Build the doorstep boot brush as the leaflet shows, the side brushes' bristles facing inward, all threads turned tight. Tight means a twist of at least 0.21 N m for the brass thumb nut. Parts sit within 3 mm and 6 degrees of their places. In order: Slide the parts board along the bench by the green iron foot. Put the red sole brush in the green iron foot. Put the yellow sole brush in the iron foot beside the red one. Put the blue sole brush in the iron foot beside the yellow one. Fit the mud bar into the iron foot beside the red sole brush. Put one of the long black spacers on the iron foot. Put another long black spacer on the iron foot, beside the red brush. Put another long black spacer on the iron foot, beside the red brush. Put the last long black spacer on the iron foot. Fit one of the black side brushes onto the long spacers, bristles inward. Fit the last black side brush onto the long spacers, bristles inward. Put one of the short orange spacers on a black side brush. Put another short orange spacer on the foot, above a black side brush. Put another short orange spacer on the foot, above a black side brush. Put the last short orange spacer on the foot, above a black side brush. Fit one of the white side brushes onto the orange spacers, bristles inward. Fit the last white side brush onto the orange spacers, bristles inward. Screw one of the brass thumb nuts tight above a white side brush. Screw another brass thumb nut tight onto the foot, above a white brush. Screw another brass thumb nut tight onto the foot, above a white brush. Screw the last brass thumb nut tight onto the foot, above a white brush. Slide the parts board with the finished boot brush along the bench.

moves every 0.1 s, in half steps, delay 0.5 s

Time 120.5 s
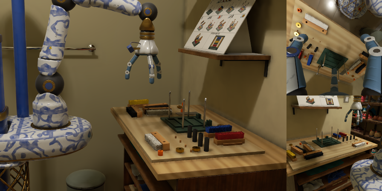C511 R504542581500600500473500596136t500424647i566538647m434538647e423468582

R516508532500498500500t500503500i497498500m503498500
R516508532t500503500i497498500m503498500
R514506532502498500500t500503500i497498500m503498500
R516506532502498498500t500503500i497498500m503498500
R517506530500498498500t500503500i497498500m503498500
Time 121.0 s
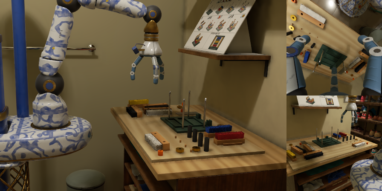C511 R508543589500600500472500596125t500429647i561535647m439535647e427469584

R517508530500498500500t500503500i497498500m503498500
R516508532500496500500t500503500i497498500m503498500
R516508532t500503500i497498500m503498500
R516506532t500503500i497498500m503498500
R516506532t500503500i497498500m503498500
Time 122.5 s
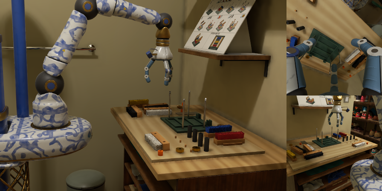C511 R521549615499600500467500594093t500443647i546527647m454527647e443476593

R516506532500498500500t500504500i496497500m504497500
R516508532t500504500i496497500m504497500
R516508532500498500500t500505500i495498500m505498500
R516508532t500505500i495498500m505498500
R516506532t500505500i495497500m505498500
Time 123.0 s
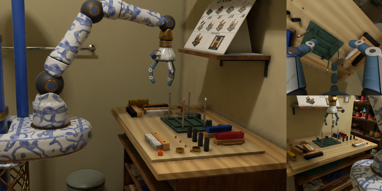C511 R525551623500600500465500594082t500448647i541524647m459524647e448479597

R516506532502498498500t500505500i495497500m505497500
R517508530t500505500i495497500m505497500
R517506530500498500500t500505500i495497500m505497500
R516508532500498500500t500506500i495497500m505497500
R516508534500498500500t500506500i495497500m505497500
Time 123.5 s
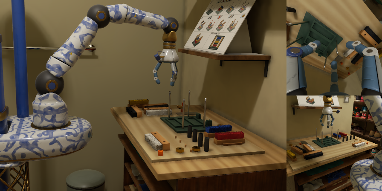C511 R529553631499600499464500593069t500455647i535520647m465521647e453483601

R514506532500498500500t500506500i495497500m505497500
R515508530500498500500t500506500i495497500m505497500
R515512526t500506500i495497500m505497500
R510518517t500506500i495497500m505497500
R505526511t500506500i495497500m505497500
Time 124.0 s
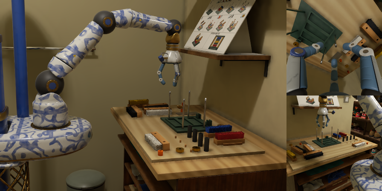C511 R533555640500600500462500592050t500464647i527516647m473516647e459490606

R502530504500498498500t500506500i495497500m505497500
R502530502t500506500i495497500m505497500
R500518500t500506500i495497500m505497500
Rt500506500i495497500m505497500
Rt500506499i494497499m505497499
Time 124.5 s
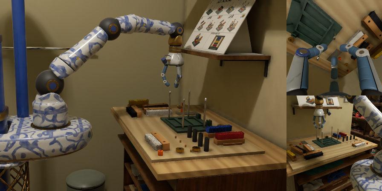C511 R536559646499600500461500592032t500474647i520511647m480512647e463496610

Rt500506499i494497499m506496499
Rt500505500i495497500
Rt500504500i496497500m504497500
Rt500504500i496497500m504498500
Rt500505500i495497500m504498500
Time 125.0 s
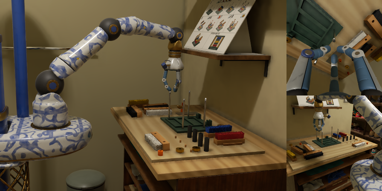C511 R536564646500600500460500592015t500483647i512507647m488508647e463496610

R498512500m504498500
R496536500t500505500
R494560499t500503499i495497497m504498498
R492578499t500505498i492496496m507496496
R492580499m508496496
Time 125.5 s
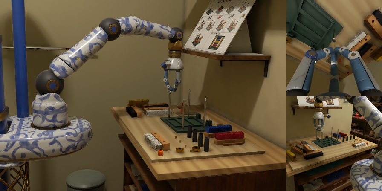C511 R536564646500600500460500592002t500490646i507504647m493504647e463496610

R490572497i493496496
R483548492
R468516484e478474495
R454494477e465460490
R443490471500500502500t500505497m507496496e460456483
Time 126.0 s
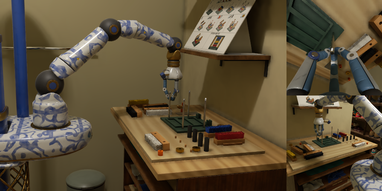C511 R535579646500600500460500592000t500492647i506503648m494503648e464497611

R434484466t500516491i480489485m520489485e456452479
R434480466t500527481i468482469m532482470e452452478
R435480468t500532475i463479459m537479460
R433482468t500531476i464480461m536480462
R435480468t500525481i470482470m530482470
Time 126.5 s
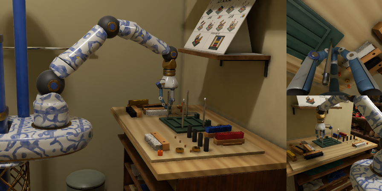C511 R528585642500600500459500591000t500492648i506503648m494503648e459491609

R435480468t500519487i475485478m524486479
R435480468t500513491i482489486m516490487
R433482468t500507495i492495493m508495493
R435482468t500502498i499499498m502499498
R439482469t500513491i485491487m515491488
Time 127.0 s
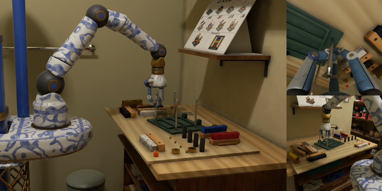C511 R514582635501600500459500591000t500493646i505502647m495502646e448481603

R456482477t500524483i473483473m527484474
R485480490t500530476i467480463m533481463
R502466500t500526480i470483469m529482469
R506444503t500520485i477487478m523486478
R504432500t500496501i505503503m495503503
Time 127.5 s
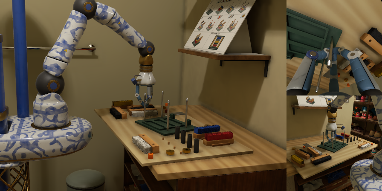C511 R501579628501600501459500591000t500490646i506501646m494501645e437474597

R502436500t500495501i505504503m494504503
R500456500t500495502i505504503
R500480500t500498501i501502501m498502501
hold
Rt500502500i498500500m501501500
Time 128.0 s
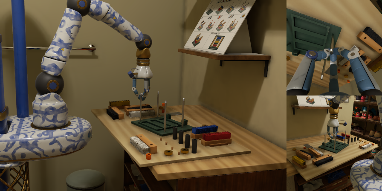C511 R500568627500600500460500592000t500490645i506501644m494500644e432472595

Rt500508495i488494491m512495492
R500498500t500520487i474486478m525486479
Rt500526480i468482466m532482467
Rt500522484i472484472m528485473
R500500500t500515489i478488481m521489482
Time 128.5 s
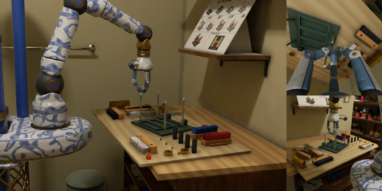C511 R500562627500600500460500592007t500487646i509504647m490504646e431471594

Rt500509494i485491488m514492489
Rt500503497i493495494m507496495
Rt500497501i501500500m499501501
Rt500495502i504502502m496503502
hold
Rt500505498i494497496m505498496
Rt500518490i479489483m521489484
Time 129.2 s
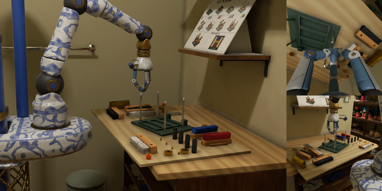C511 R500562627500600500460500592000t500490643i505501643m494501642e431471594

Rt500527481i469483469m531483470
Rt500521486i474486476m526486477
Rt500515491i481489484m519490485
Rt500509495i488493491m512494492
Rt500502499i495497497m504498498
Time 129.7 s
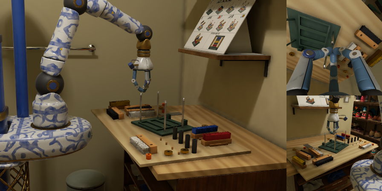C511 R500562627500600500460500592000t500490643i505501642m494501642e431471594

Rt500496501i503502502m496502502
Rt500495502i504502503m495503503
Rt500497501i503502502
Rt500505498i493497496m506497497
Rt500518490i478488483m522488484
Rt500527481i469483469m532483469
Rt500522486i474486476m526486476
Rt500515491i481489484m519490485
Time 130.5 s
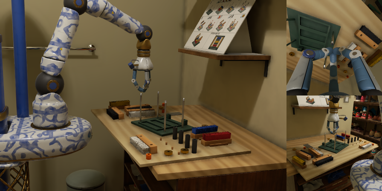C511 R500562627500600500460500592005t500486644i508502644m490502644e431471594

Rt500509495i488493491m512494491
Rt500502498i495497497m505498497
Rt500496501i503502502m497502502
Rt500495501i504502502m496503502
hold
Rt500509496i489494493m511495493
Rt500521488i475486480m525487480
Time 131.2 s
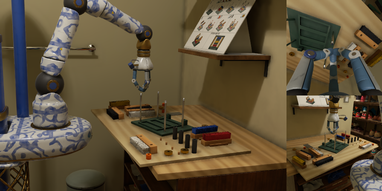C511 R500562627500600500460500592000t500491643i505501642m494500642e431471594

Rt500526482i470484470m530484471
Rt500519487i476487478m524487479
Rt500513492i483490486m517491487
Rt500506497i490494493m510495494
Rt500501500i498498499m502499499
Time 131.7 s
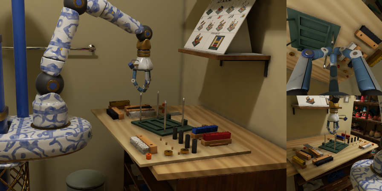C511 R500562627500600500460500592000t500490643i505501642m493501642e431471594

Rt500495502i504502503m495503503
Ri504502502
hold
Rt500509495i489494492m511494492
Rt500521487i474486478m526486479
Rt500526482i470483470m531484471
Rt500519488i476487479m523488480
Rt500513492i483491486m516491487
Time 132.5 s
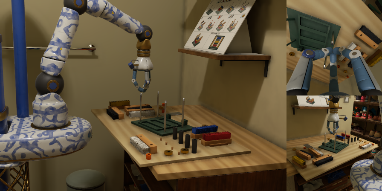C511 R500562627500600500460500592005t500487644i508502644m491502644e431471594

Rt500506496i490494493m509495494
Rt500500499i498498499m502499500
Rt500495502i505502503m495503503
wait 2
Rt500505499i494497497m506498498
Rt500517491i479489484m521489485
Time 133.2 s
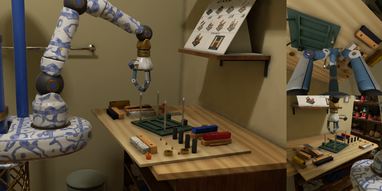C511 R500562627500600500460500592000t500490642i505500642m494500641e431471594

Rt500527483i468484471m531484472
Rt500522485i472486474m527486475
Rt500516490i479490483m520490484
Rt500509494i486494490m513493490
Rt500503498i493498496m505497496
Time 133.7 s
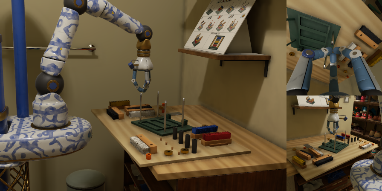C511 R500562627500600500460500592000t500490643i506500642m494500642e431471594

Rt500496501i501502501m497501501
Rt500495502i503503503m495503503
Ri503502502
Rt500504498i495498497m505498497
Rt500517491i480489485m521489485
Rt500527483i469483471m531483471
Rt500522485i473485474m527486475
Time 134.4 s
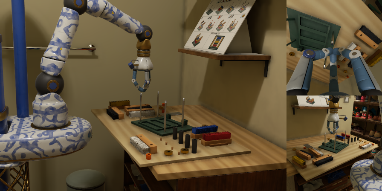C511 R500562627500600500460500592003t500487644i507502643m491502643e431471594

Rt500515490i480489483m520490484
Rt500509494i487492490m514493490
Rt500503498i494496496m506497496
Rt500496501i502501501m498502501
Rt500495502i504502502m496503502
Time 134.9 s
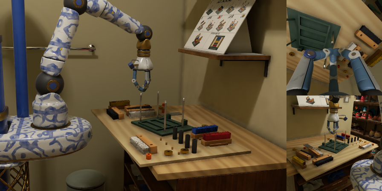C511 R500562627500600500460500592000t500491642i504501642m494500642e431471594

hold
Rt500504499i495498498m505498498
Rt500517491i480489485m520490486
Rt500527482i470483471m531484472
Rt500521486i474486476m526486477
R500490500t500514491i481489484m519490485
R502468498t500508495i488493491m512494492
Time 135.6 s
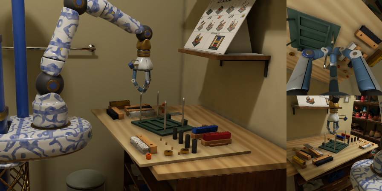C511 R500562627500600500460500592004t500487644i507502644m491502643e431471594

R514458487t500502499i496497497m504498498
R532468469t500496502i504502502m496503503
R554490450500502498500t500494502i506503503m494504503
R574512432t500485503i515509504m485509504
R586526419498502496500t500476502i525515503m476515503
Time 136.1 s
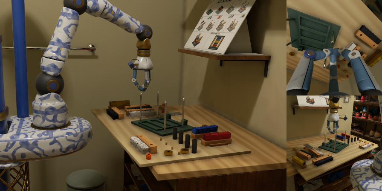C511 R500561627500600500460500592000t500491643i504500642m494500642e431471594

R590532416498502496500t500476501i525516502m476515502
R591532414499504494500t500485500i517511500m484511500
R593530414t500494500
R593530414501502494500t500499500i502502500m498502500
R593532414501502494500t500501500m500501500
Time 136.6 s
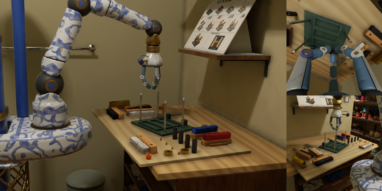C511 R515558613501600500461501592031t500474647i519509646m479508646e438473592

R593532414499502494500i499500500
R600534405497504494500m494489501e577566475
R611544395497508494500m485479505
R603540411499506494500m494494501
R586530421t500501500i499500500m499499500
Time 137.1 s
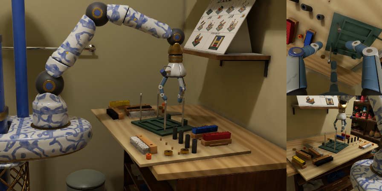C511 R538566592504600500462501593066t500459647i536520647m472531645e457484588

R579540429499504494500
R565550445m501501500
R537552472498502496500
R515542492
R504522500
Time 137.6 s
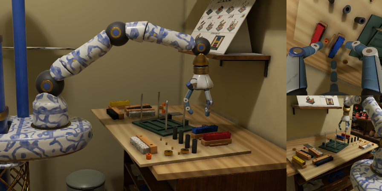C511 R563574569508600499464503593064t500460647i535520647m465518647e477505578

hold
hold
hold
hold
R502514500
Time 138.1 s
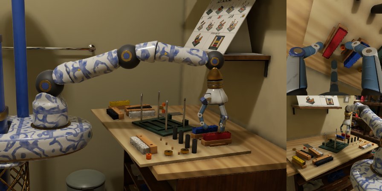C511 R572585562510600499465505594063t500461647i534520647m466519647e485521573

R502528500t500503500i497499500m503499500
R500536500t500505500i495498500m505498500
R500532500t500505500i495497500m505497500
R500520500t500505500i496497500m505497500
Rt500505500i496497500m505497500
Rt500505500i495497500m505497500
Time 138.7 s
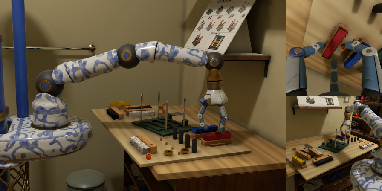C511 R572587562510599498465505594062t500461647i534520647m466519647e485521573

Rt500505500i495497500m505497500
Rt500505500i495497500m505497500
Rt500505500i495497500m505497500
Rt500501500i495497500m505497500
Ri495497500m500500499
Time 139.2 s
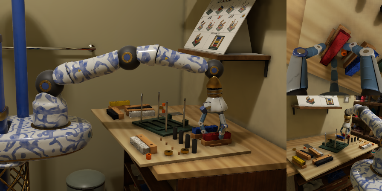C511 R572592562510599499465505594046t500469647i527516647m474515647e485522573

Rt500500499i494496499m499500499
Ri494496499
Rt500504499i497497498m503497499
Rt500507498i494495496m508495497
Rt500510497i490493495m512493496
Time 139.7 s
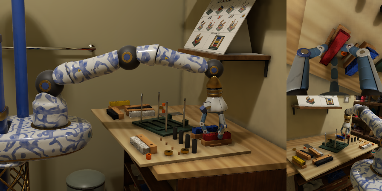C511 R572592562510599498465505594035t500473647i521513647m479513647e485522573

R498494500t500511497i490493495
R496474502t500511496i493493496m506494497
R490448501t500510496i494493496m505495497
R484412502
R477388505500502500500
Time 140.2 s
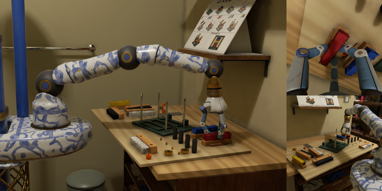C511 R572592562510599499466505594029t500473647i516511646m482511645e485522573

R472382515500508500500
R467392526502516502500
R458410549502530502500
R451430573502546504500
R443446594500560504500
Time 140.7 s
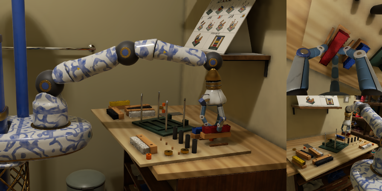C511 R570579562510599498466505594024t500474647i512511645m487511644e482513574

R439458606500568504500e447444572
R435464611500572502500e445450572
R434468613500572502500e448462566
R437480611500574502500e453470561
R437496611500572502500
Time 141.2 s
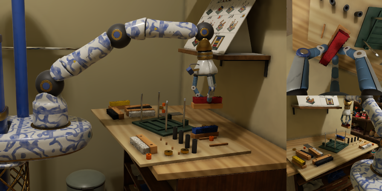C511 R559555574509600497492504600024t500474647i512511644m487511644e471497583

R441520606498568502500
R447544592498560500500
R464574562498542500500
R480598534500522500500
R492616513500510500500
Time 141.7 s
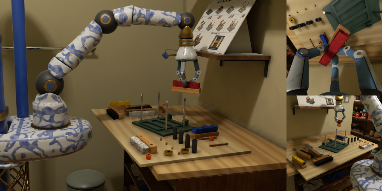C511 R543548603505600492554504584024t500474647i512511644m487511644e457486600

R498618504
R498598500
R500568498
R500532500
hold
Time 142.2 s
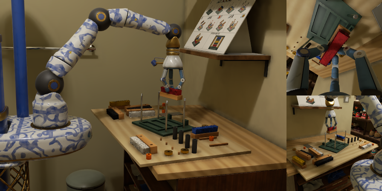C511 R533565620502599489582505558024t500474647i512511644m487511644e454487609

hold
R500498500
R500500500
R502504500500498504500
R506508499497498506500
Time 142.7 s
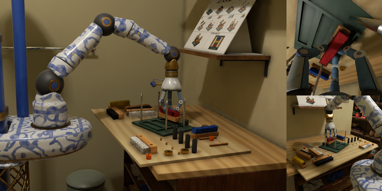C511 R532584620501599489582505557024t500474647i512511644m487511644e458491611

R508514499497498506500
R506516499
R502516500
R500518500
hold
hold
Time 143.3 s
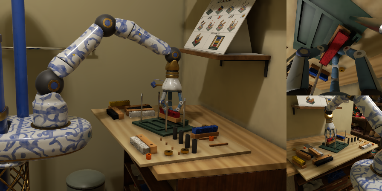C511 R533586620499599488581508558024t500474647i512511644m487511644e460493612

hold
hold
Rt500508497i497495498m502495498
Rt500503498i504499500m495499500
Rt500497500i512503502m488503502
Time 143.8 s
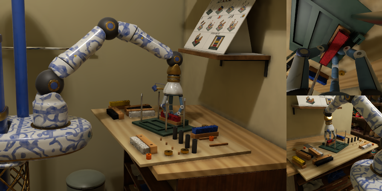C511 R534590620498599488581508558024t500474647i512511644m487511644e461495612

R500494500t500496500i515505502m486505503
R500474500t500496501i514505502m487505503
R500448500t500497500i507503501m494503501e486488500
R500414500t500499500i502501500m498501500
R498390502
R491388505500504500500
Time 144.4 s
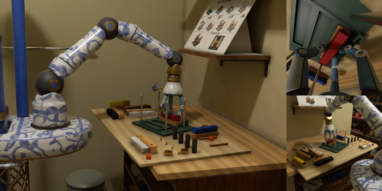C511 R534589620498599488581508558038t500471646i521513646m478513646e461495612

R484400518500512500500
R467430538500526498500
R449460558500540496500t500497500i502501500m498501500
R431490576503552494500t500493500i506504500m494504500
R421508589503560494500m494503500
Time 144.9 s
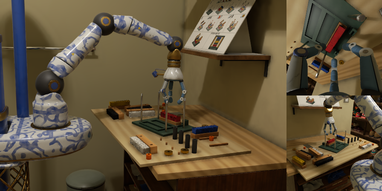C511 R533570620499599488581508558048t500468647i527516647m472516647e457490611

R414518597503564494500
R414522599505566495500i502501500
R412522596505566495500
R414520597504566496500e450498534
R414520599504566496500e449502536
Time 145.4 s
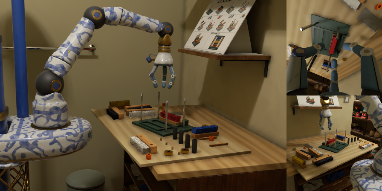C511 R519558637499600490597503523058t500462647i532519647m468519647e444483614

R414520597504566496500e454504535
R414520595504566496500e456506533
R414522597506566499500e455512537
R417526593506564499500
R423532586504560498500
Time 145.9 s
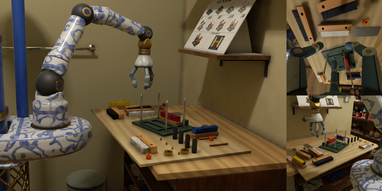C511 R496564662500600494594498465062t500461647i533520647m466519647e430481622

R442552566504546498500
R463574544504530500500
R482574520502516500500
R493560507
R500534500
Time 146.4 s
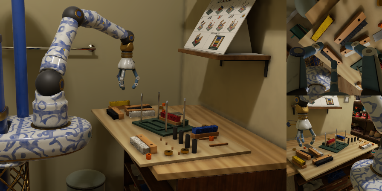C511 R474570687500600498559499420062t500461647i533520647m466519647e419485632

hold
hold
hold
hold
R502510502
